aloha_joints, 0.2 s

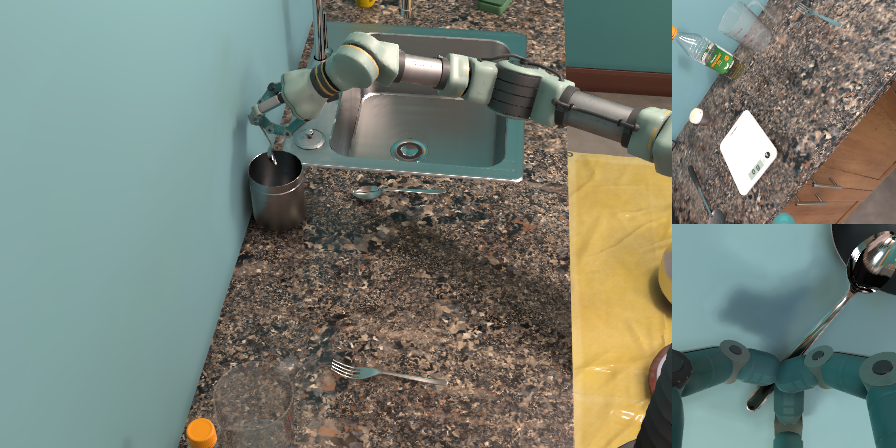R joints 66 76 -39 51 -140 64 72, 511 -858 1137, 60 -54 -60, 54 82 -20, 0, tips 0 -11 133, 3 1 131, -7 7 133. L joints 74 43 -29 143 -124 98 -99, 394 71 1252, 46 -74 -50, -89 -40 -23, 142, tips 0 82 147, 71 -41 147, -71 -41 147. Torso joints 397. Camera 1139 314 2196, -39 -58 -71, -81 59 -3
[1.299, 0.742, -0.505, 2.490, -2.164, 1.708, -1.722, 1.00, 0.000, 0.082, 0.147, 0.071, -0.041, 0.147, -0.071, -0.041, 0.147, 1.145, 1.330, -0.683, 0.893, -2.449, 1.110, 1.250, 0.00, 0.000, -0.011, 0.133, 0.003, 0.001, 0.131, -0.007, 0.007, 0.133, 0.397]

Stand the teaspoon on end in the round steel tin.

[1.299, 0.742, -0.505, 2.490, -2.164, 1.709, -1.722, 1.00, 0.000, 0.082, 0.147, 0.071, -0.041, 0.147, -0.071, -0.041, 0.147, 1.032, 1.317, -0.644, 0.853, -2.378, 0.971, 1.334, 0.00, 0.000, -0.002, 0.127, -0.005, -0.003, 0.125, 0.003, -0.002, 0.125, 0.397]
